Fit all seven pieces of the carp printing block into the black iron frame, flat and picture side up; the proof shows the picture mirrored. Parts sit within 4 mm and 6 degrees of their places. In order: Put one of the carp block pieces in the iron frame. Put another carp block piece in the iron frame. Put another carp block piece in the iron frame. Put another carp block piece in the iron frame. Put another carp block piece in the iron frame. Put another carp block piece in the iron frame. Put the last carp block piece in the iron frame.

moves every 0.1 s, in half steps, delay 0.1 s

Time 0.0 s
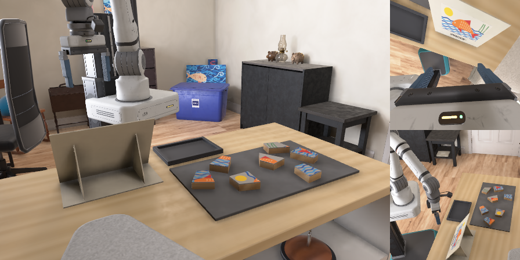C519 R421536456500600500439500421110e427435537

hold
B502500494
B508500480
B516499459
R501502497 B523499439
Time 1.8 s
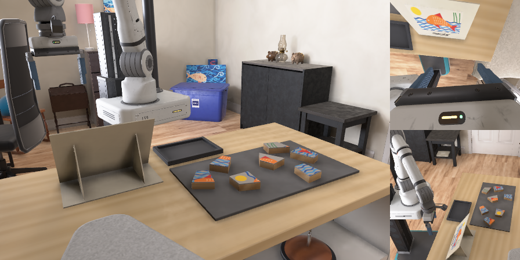C519 R405536448500600500422500438110e430435526

R569504491500520500500
R587506488500526500500
R600508489500528500500
R606512488499530498500
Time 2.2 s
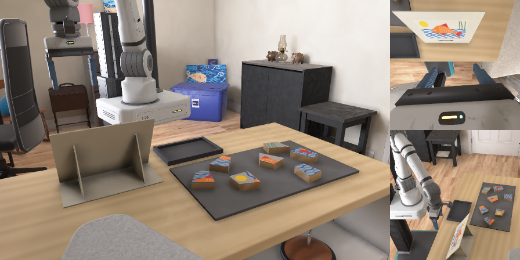C519 R417537446500600500414500449084e433434526

R607514486499532498500
R607516486499532498500
R610518487499532498500
R610518487499532498500
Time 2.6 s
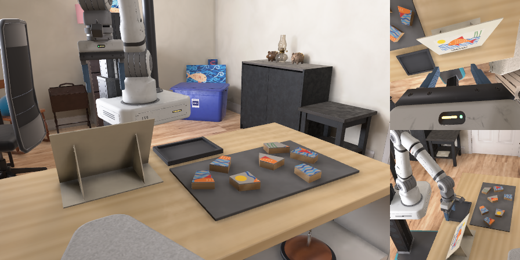C519 R442540444499600500404499471077e440435523

R607520486502530499500
R607522486502530499500
R607524486499532498500
R609524488499532498500
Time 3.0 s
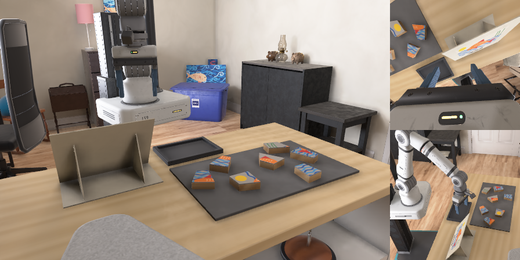C519 R461544441499600501400499490077e445437518

R609528488499532498500
R607528486499532498500
R607530486499530498500
R607530486501530497500
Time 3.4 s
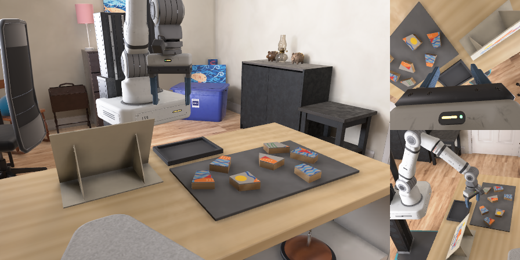C519 R483549439499600500401499514077e454441511

R607532486501532497500
R607532486499532498500
R607532489499532498500
R606534488499530498500
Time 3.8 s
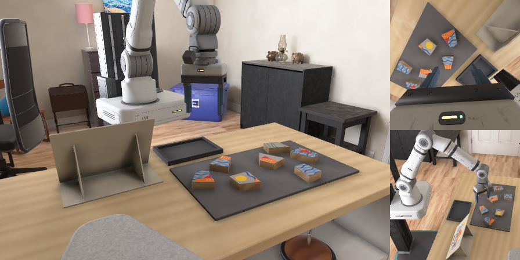C519 R508556436499600500407500538077e469450502

R607536486501530497500
R607538486500532500500
R606538488500532500500
R606538488499532498500
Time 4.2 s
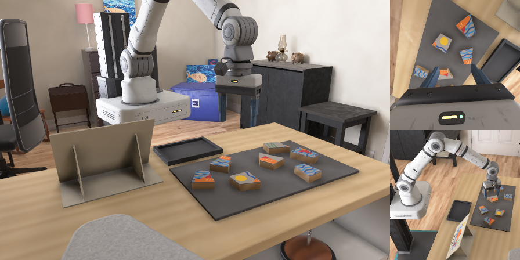C519 R527563434499600500417499555077e479458497

R606538488499530498500
R607540486499530498500
R606542488499532498500
R604542489501532497500
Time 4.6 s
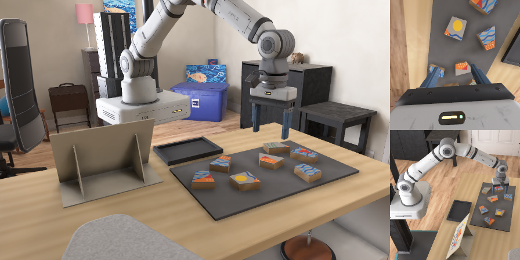C519 R552572430499600500433499574077e496476491

R597540489499528498500
R588536490499524498500
R565528492499520498500
R544518494499514498500
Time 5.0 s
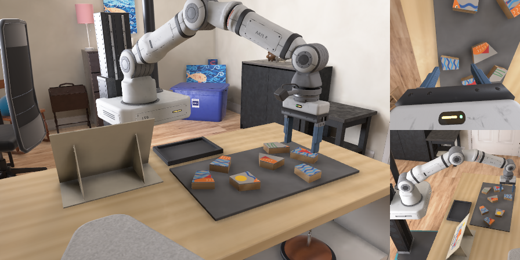C519 R571580428499600500449500586077e507495488

R522508497
hold
hold
hold
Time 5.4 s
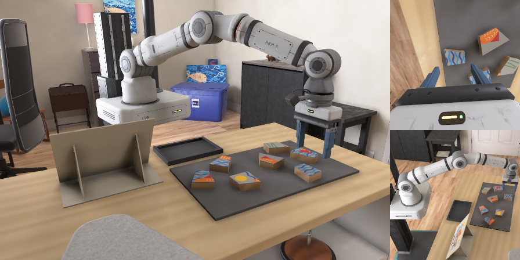C519 R575582428500600500453500588077e509499488

R495520496
R489540495500498500500
R484554494502496499500
R485548496500494500500
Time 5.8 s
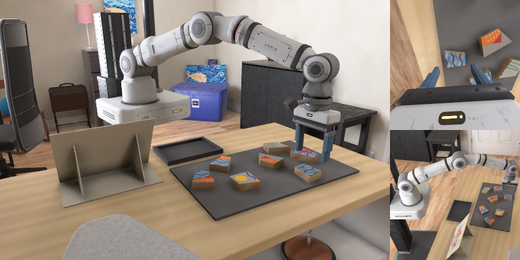C519 R574587427500600500452500588077e509501487

R491540497
R497532499
R500522500
R500512500
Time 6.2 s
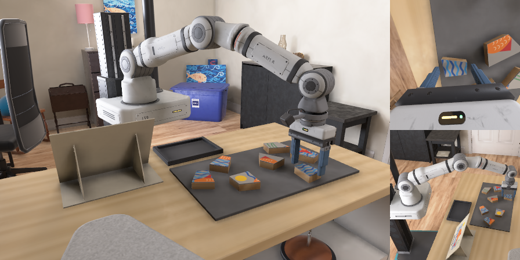C519 R573594427500600500450500587077e509504486

hold
hold
hold
R498500501500500500481
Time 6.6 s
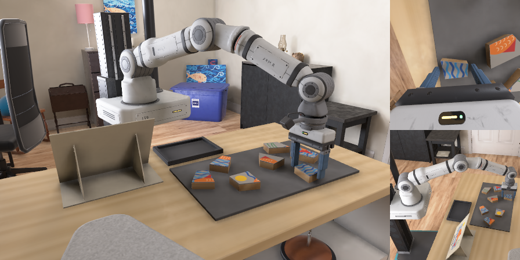C519 R573596427500600500450500587077e509504486

hold
hold
R500498500
R500494500500500500495
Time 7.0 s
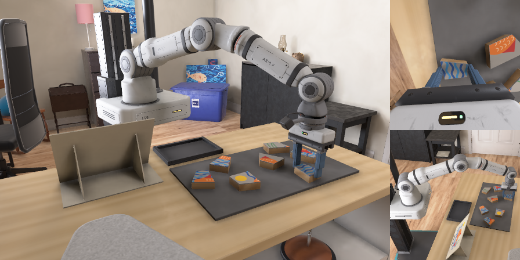C519 R572596427500600500450500587061e509504486

R500470500
R497446502500498500500
R484444509500486500500
R464460518500470500500
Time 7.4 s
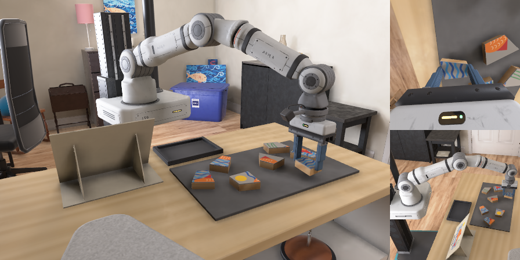C519 R572589427500600500449500586060e508501487

R442476528500450500500
R424484538500436500500
R411492544501426502500
R408498547501422502500
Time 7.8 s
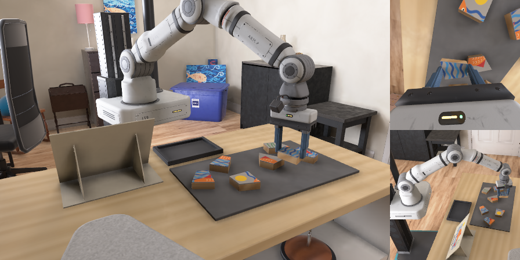C519 R557585435500600499417501555060e500480491

R405500546501420502500
R407498548501418502500
R405498546501418502500
R405498546501418502500
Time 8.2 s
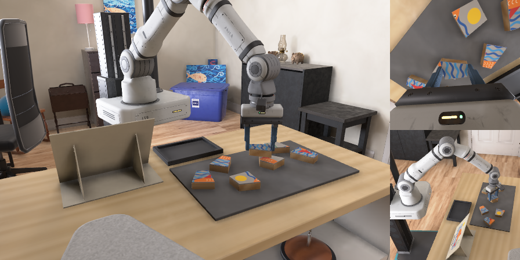C519 R537585444500600500400500501060e490466496

R405500546501418502500
R405500549500418500500
R405500549500420500500
R405498546499420503500
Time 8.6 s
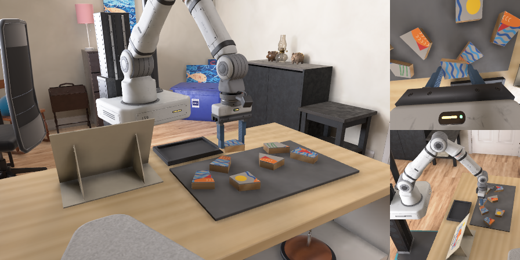C519 R518585454501600500416501446060e480456500

R407498545499418503500
R405498546501418502500
R405500549500418500500
R405500546500418500500
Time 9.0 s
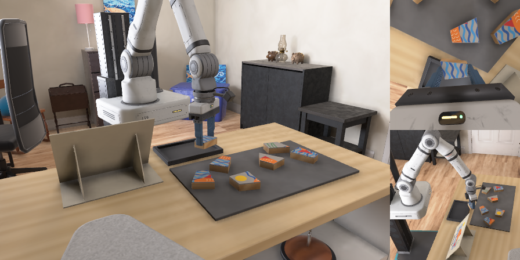C519 R501585462500600500453500412060e472450504

R405500546499418503500
R407500545499420503500
R413502543500426500500
R422504539500434500500
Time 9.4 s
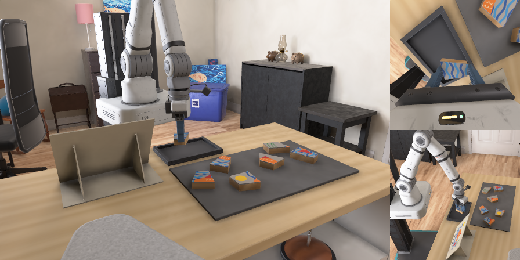C519 R480585473501600500515500401060e460443509

R440512529501448502500
R460520520499464503500
R480522509499480503500
R493516505
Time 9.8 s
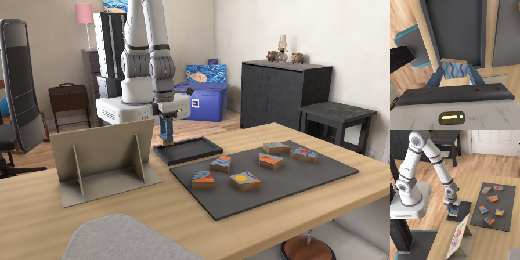C519 R471588478500600500541500409060e457443509

R498508501500500500500
hold
hold
hold
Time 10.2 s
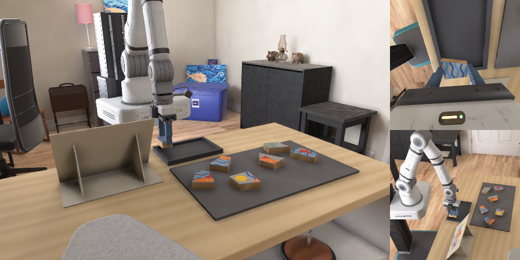C519 R470590478500600500541500409060e458444507

hold
R503504501
R504508502
R503510505
R502510506
R503510505
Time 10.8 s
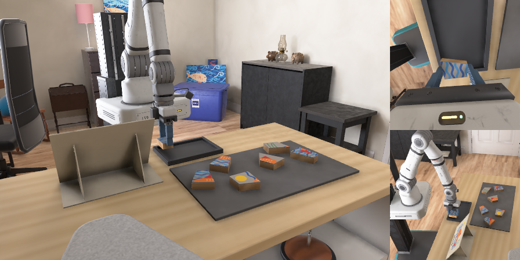C519 R471591478500600500541500409060e459444506

R503510505
R502510503
R499510503
R498510501
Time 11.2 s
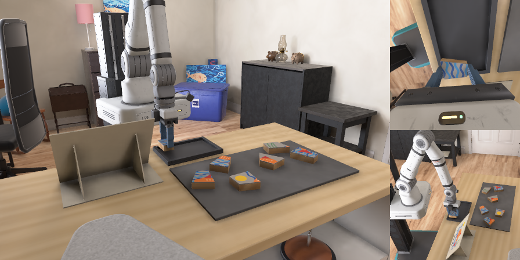C519 R471593479500600500541500409060e461446503

R498510501
R496508501
R496508501
R496508501
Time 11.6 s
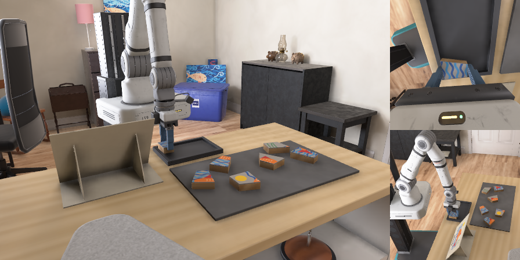C519 R471595479500600500541500409060e461447502

R497508502
hold
hold
hold
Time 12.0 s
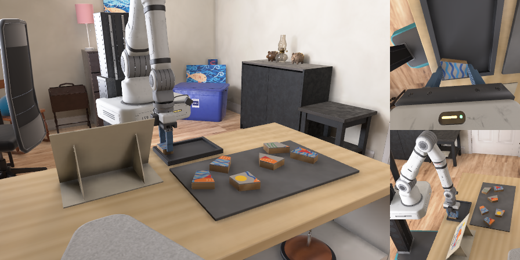C519 R470596480500600500541500409060e461448500

R500502500500500500521
hold
hold
hold
hold
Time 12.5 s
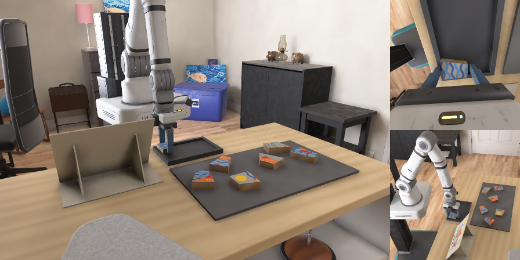C519 R470597480500600500541500409081e461448500

hold
R500494500
R500480500
R504462499
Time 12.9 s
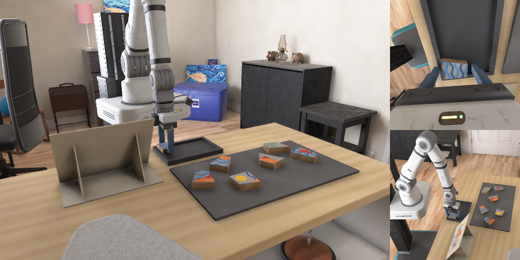C519 R470596480500600500541500409081e461448500

R517444493500502500500
R537438484500506500500
R561452475500508500500
R577474466500512500500
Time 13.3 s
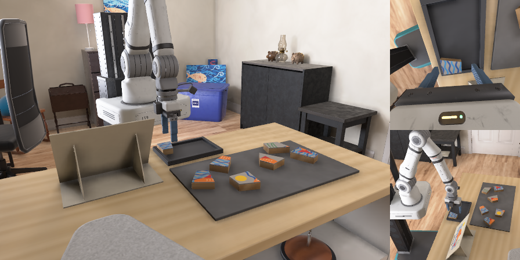C519 R477584477500600500538500408081e459442511

R584490456502514499500
R585498451502514499500
R581500441499514498500
R574500434499514498500
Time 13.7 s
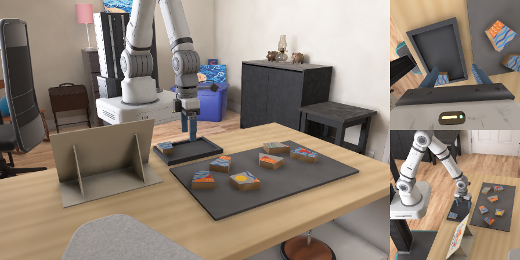C519 R494583467500600500529500404081e467446508

R557500421500514500500
R543500412500514500500
R524500405499514498500
R509500401499514498500
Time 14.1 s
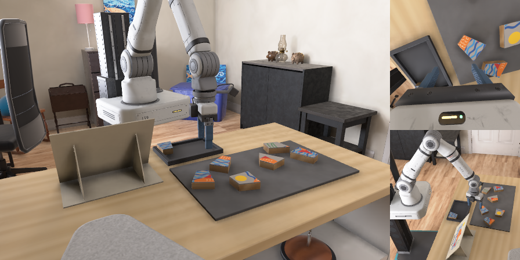C519 R504583449500600500519500402081e472453499

R494500400499514498500
R486500403500514500500
R482502410500512500500
R480508422498512501500
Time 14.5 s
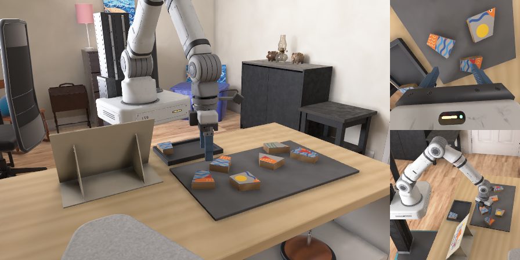C519 R503583431500600501510501401081e472459491

R483518441497508499500
R490524461499506498500
R495516482
R498506494
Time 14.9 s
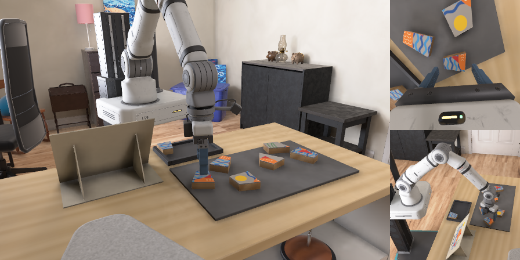C519 R500587420501600500505500400081e471466483

R500500500498500501500
hold
hold
R502518506500504500500
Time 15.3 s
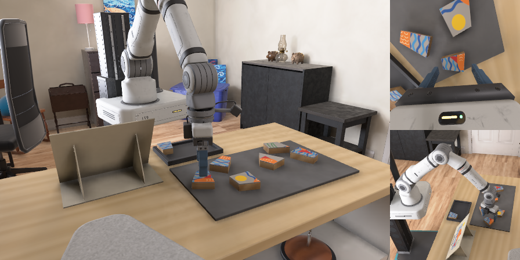C519 R500587420500600500505500400081e471466482

R504536509500508500500
R506542508
R502532503
R498522501
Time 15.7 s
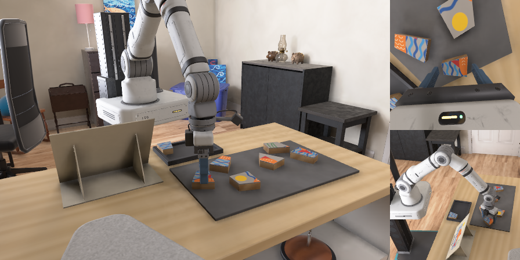C519 R501594421500600500501500400081e473470480

R498512501
R500506500
hold
hold
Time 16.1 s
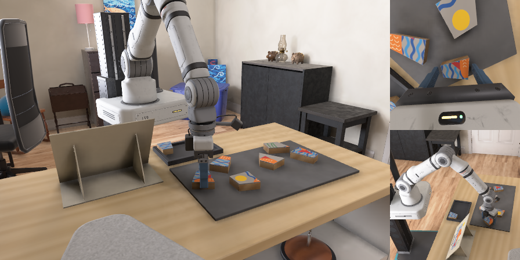C519 R500596421500600500501500400081e473471479

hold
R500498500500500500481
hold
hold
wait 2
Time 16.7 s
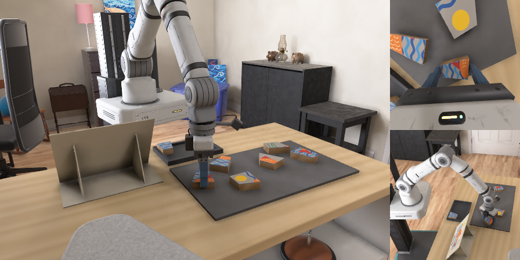C519 R500596421500600500501500400067e473471479

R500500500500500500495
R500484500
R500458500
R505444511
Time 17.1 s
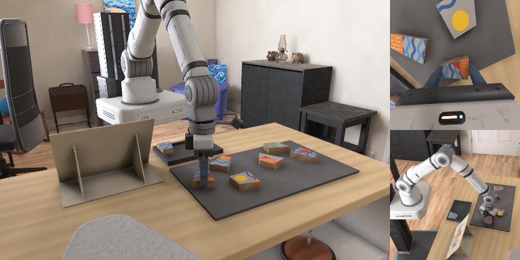C519 R501593421500600500501500400065e472469481

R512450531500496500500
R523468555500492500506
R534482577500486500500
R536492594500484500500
